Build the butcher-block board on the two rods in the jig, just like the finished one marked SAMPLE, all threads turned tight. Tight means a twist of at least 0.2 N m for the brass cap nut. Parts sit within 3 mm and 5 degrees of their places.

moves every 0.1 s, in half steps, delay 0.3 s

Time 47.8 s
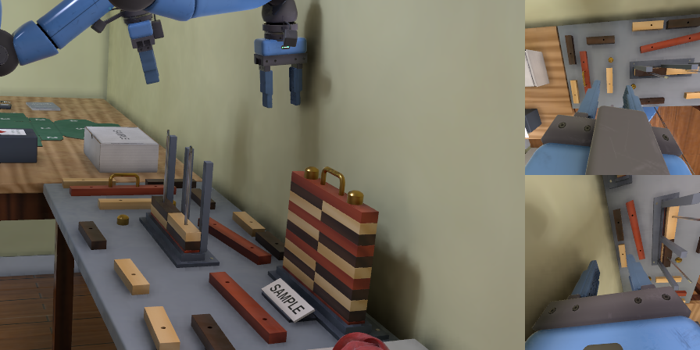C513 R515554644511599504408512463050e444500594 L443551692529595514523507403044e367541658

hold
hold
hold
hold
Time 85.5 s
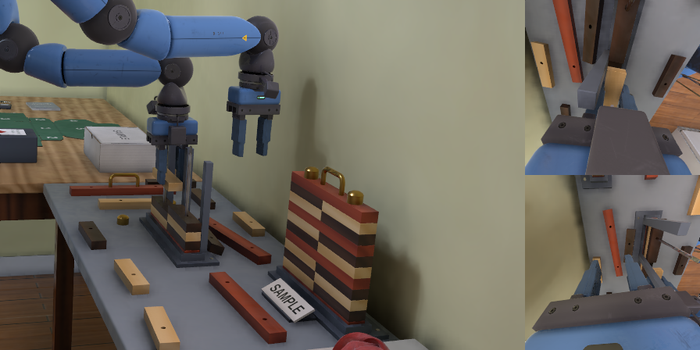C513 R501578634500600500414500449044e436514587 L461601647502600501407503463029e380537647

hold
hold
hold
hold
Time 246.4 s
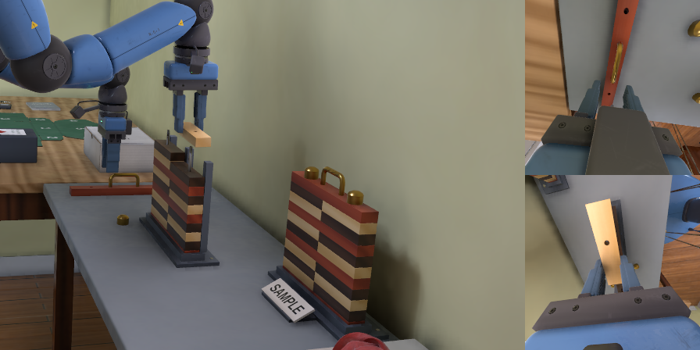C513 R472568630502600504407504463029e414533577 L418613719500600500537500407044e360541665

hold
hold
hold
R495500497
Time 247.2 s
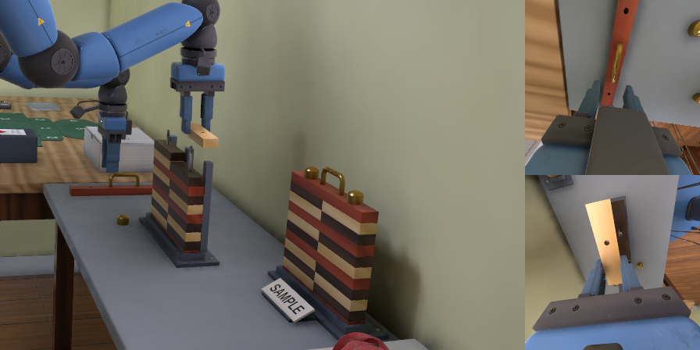C513 R473569631503600505407504463029e414533577 L418613719500600500537500407044e360541665

R490504495
R496504498
R497506500
R499508498
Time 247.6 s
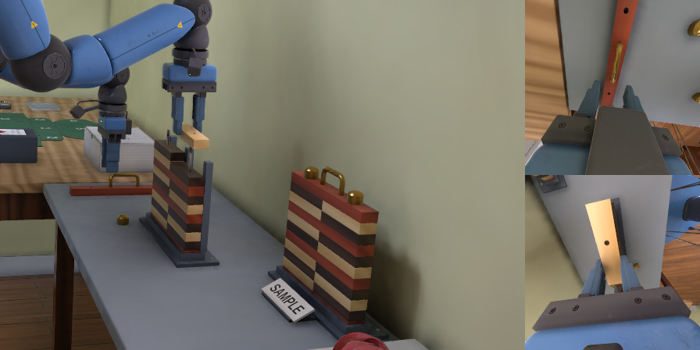C513 R469569629502600504407504464029e412535575 L418612719500600500537500407044e360541665

R499510498
R497512497
R497512497499500498500
R500514497
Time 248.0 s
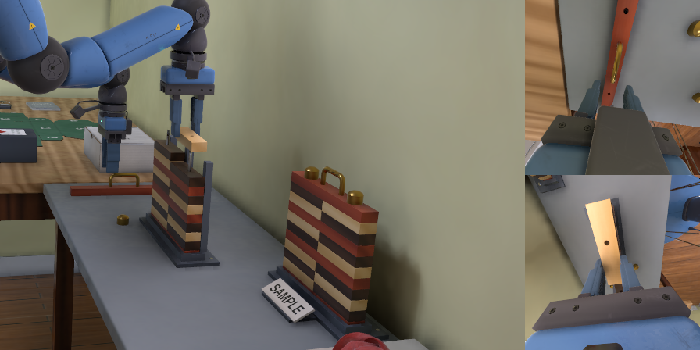C513 R469571629502600504407503464029e411535575 L418613719500600500537500407044e360541665

R500518497
R500520497497500500500
R499520498494500500500
R499514498496502501500
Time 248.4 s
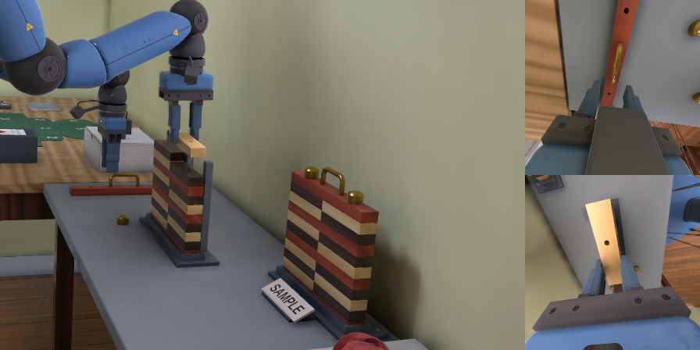C513 R469574629503600504407504464029e410536574 L417613719500600500537500407044e360541665

hold
R502498499
hold
hold
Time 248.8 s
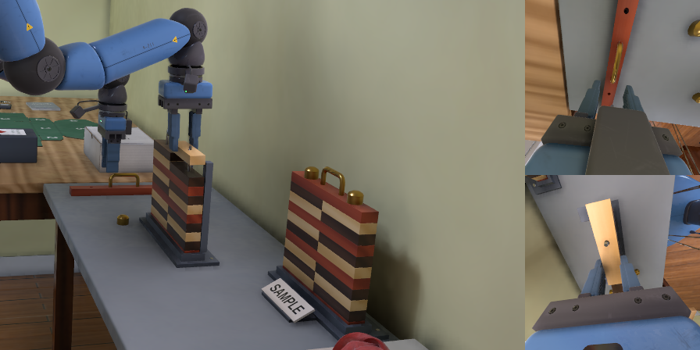C513 R468578628503600501407503464029e410536574 L418613719500600500537500407044e360541665

hold
R499502498 L499508498
R499508498497500500500 L499520498
R499514498 L497532500
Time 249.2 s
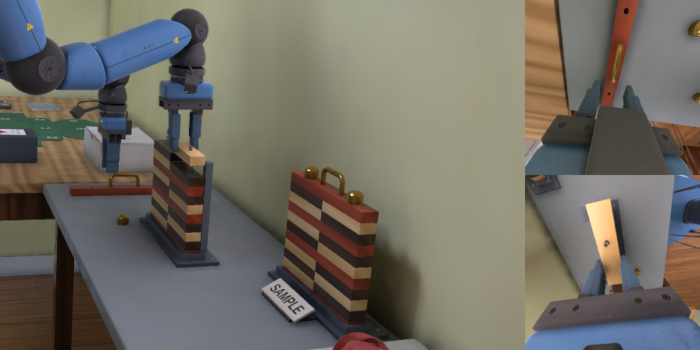C513 R469578629502600501407503464029e410536574 L418613719500600500537500407044e360541665

R502518499498500501500 L498540501
R502520499 L500542500
R502518499498500501500 L500538500
R500512500 L500528500
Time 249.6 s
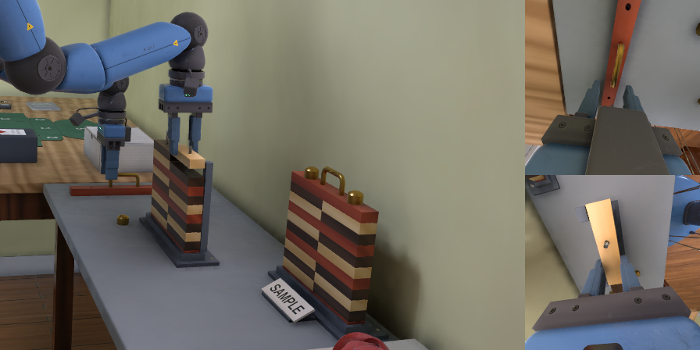C513 R469581629502600500407502464029e410536575 L417619719500600500537500407044e361541666

R502506499 L500516500
L500506497
hold
hold
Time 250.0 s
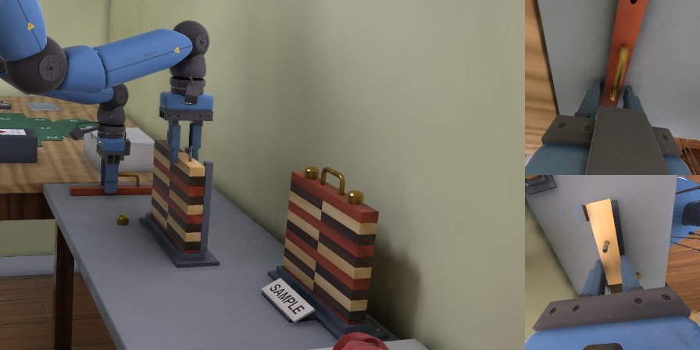C513 R469583629501600499407501464029e410535575 L417626719500600500537500407044e363540667

R500500500498500501500
L500500500
hold
hold
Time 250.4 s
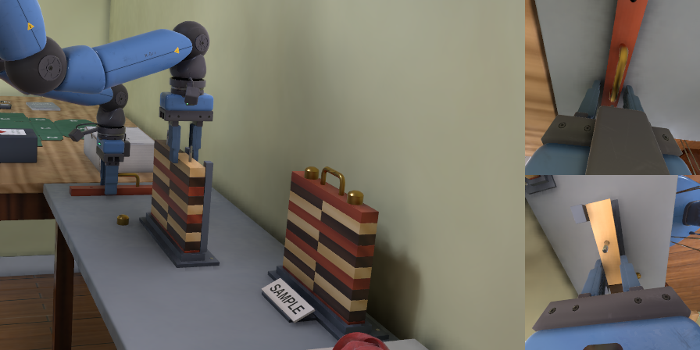C513 R469583629501600499407501464029e410535575 L417626719500600500537500407044e363540667

R499500498499500498515 L500498500500500500460
L500498500500500500460
R500500500500500500500 L500500500500500500460
L500500500500500500460
R502500499
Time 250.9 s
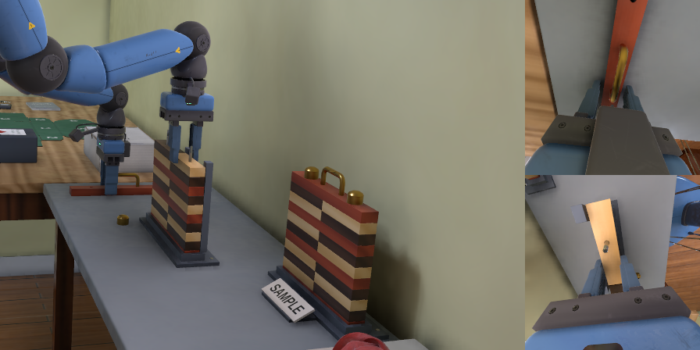C513 R469583629501600499407500464029e411535575 L417626719500600500537500407044e363540667

hold
R500498500 L500496500
R498492501 L500482500
R500482500 L502462499500502500500
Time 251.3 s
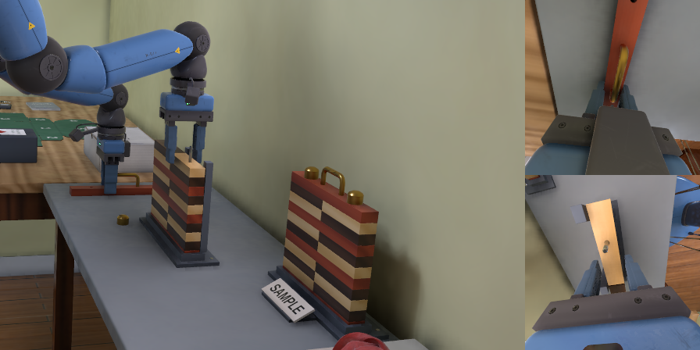C513 R469584629501600499407500464044e411535575 L417626719500600500537500407030e363540667

R499472498 L506442492500506500500
R499468496 L514428482502512499500
R503472492 L535424464500526497500
R507480481 L550426445499540498500
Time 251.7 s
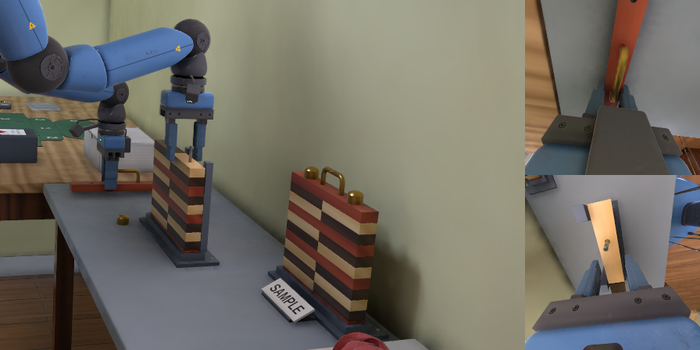C513 R469581629501600499407500464044e411535575 L418621719500600500536500407029e361541666

R514488464 L561428439499548498500
R520492447500502500500 L564428436499548498500
R524494431 L562426434500548497500
R522496416 L561424436500548497500
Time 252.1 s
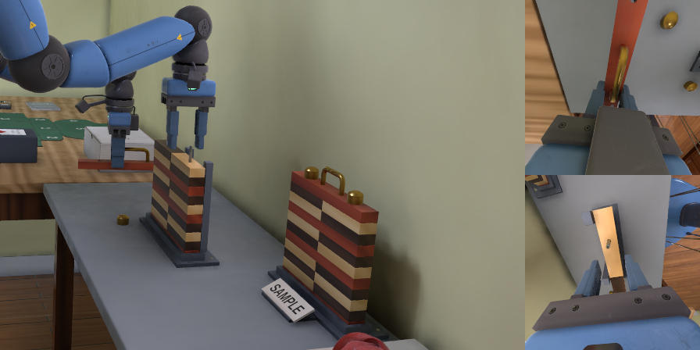C513 R470576626501600499407500464044e412535574 L426604710501600500513500401029e362542662

R517502410501500502500 L562422437500546497500
R515504412 L561424436500546497500
R513510412 L558434430500550497500
R513514412 L557444423500550497500
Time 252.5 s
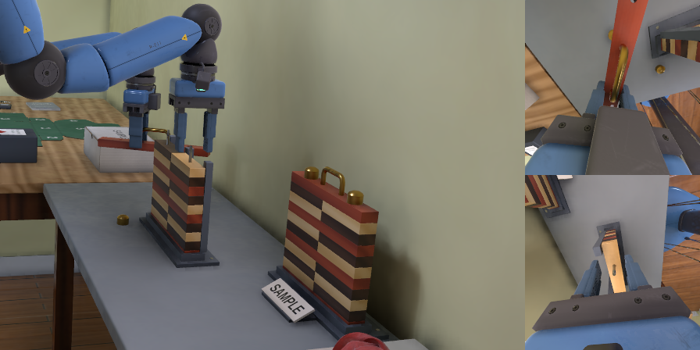C513 R475575610501600499406500465044e411538566 L440588696502600500476500403029e369540660

R511514413 L553454416500552497500
R510516414500500500500 L550464411500552497500
R509514420 L544474405500552497500
R507512430 L540480403500550497500
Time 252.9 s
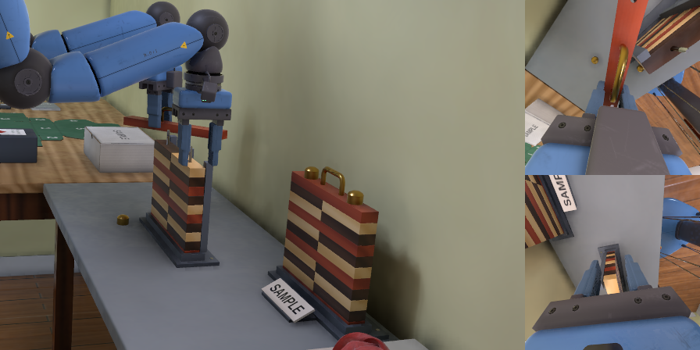C513 R479577590500600500406500465044e408540558 L454574680504600499441502419029e379537657

R506510444500498500500 L534486411500544497500
R505508458 L526494427500536497500
R503506473498500501500 L516498449499524498500
R500504484 L508500469499514498500
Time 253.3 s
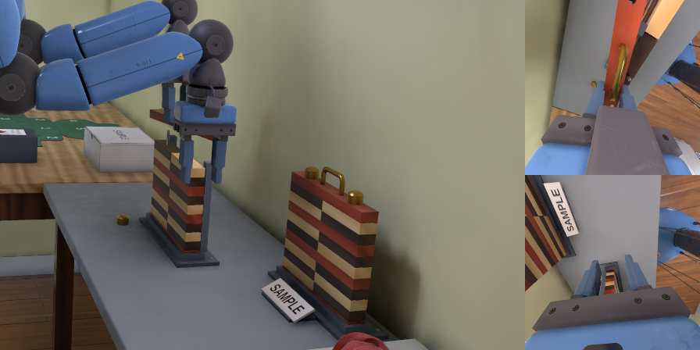C513 R481580573500600501407500464044e406541553 L463569659504600499415503448029e385534651

R500500494 L502498487499508498500
hold
hold
hold
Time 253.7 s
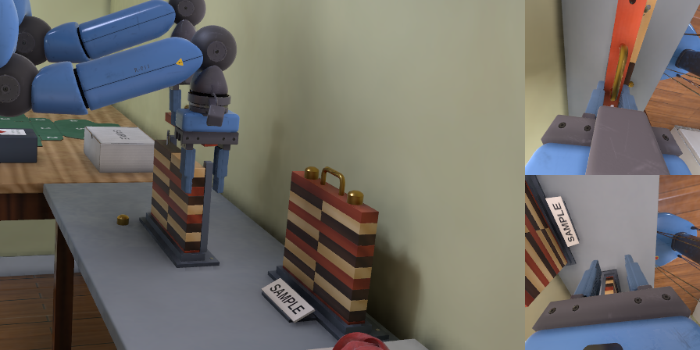C513 R482582568499600500407499464044e406541552 L467569649505600498407504462029e387533648

hold
L493500495
L486500493500498500500
L481500493
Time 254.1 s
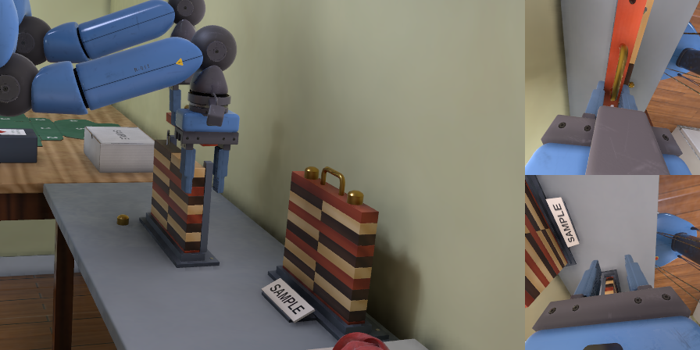C513 R482582568499600500407499464044e406541552 L467569649505600498407504464029e387533648

L478502493500498500500
L482504492
L489504494
L495504497
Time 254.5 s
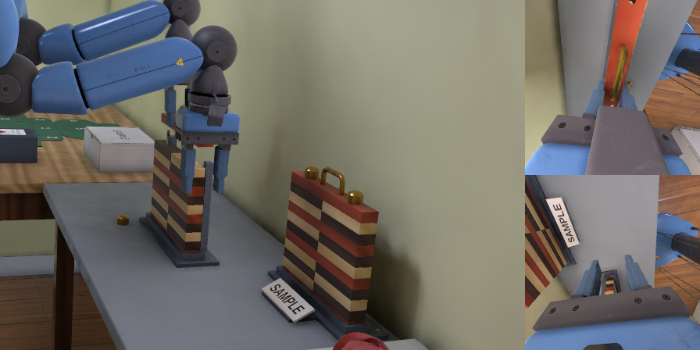C513 R482582568499600500407499464044e406541552 L463569647505600498407504462029e384535648

L499504498
L500508500
L498510501
L496508501
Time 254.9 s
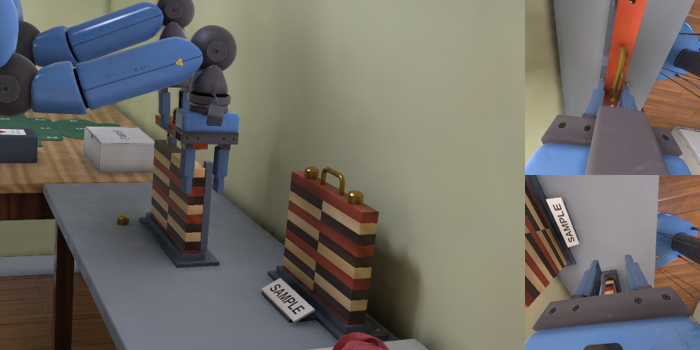C513 R482581568499600500407499464044e406541552 L462570647505600498408504462029e382535647

L496508501
L497510500
L498510501
L498506501
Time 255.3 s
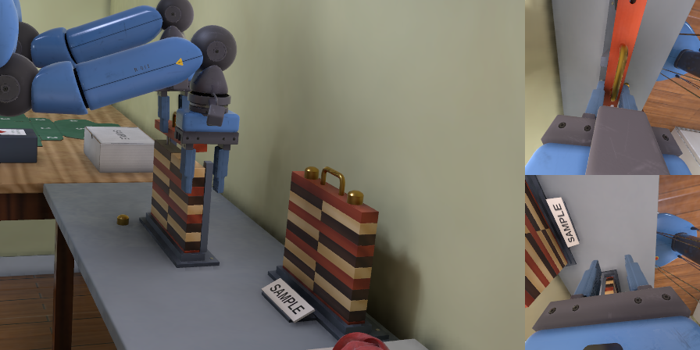C513 R482581568499600500407499464044e406541552 L461572647505600498407504462029e382536647

hold
hold
hold
hold
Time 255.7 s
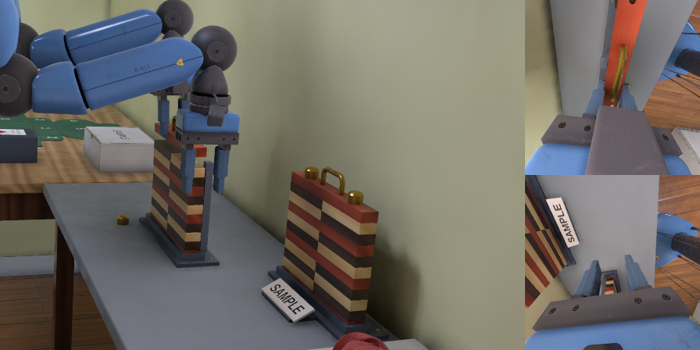C513 R482582568499600500407499464044e406541552 L462574647505600498407504462029e381536647

L498504501
L498510501
L498514501
L497520500
L497524500503500503500
L500528500502498506500
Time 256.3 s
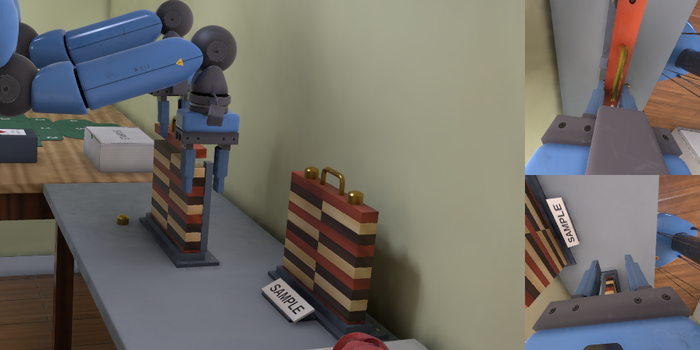C513 R482581568499600500407499464044e406541552 L462575647506600498407504462029e381536647

L500526500502498506500
hold
hold
hold
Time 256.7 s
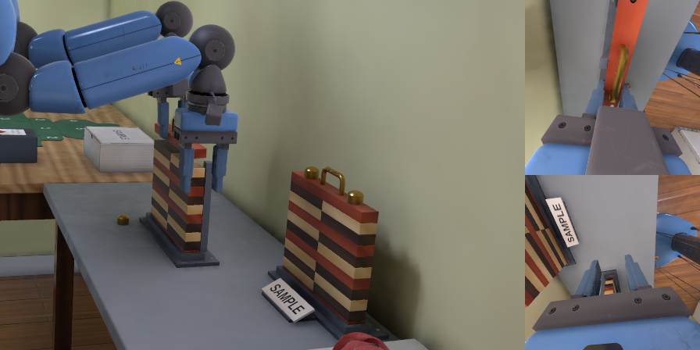C513 R481581568500600500407500464044e406541552 L462576647505600499408504462030e382536647

hold
L499508498
L499500498
L500484500
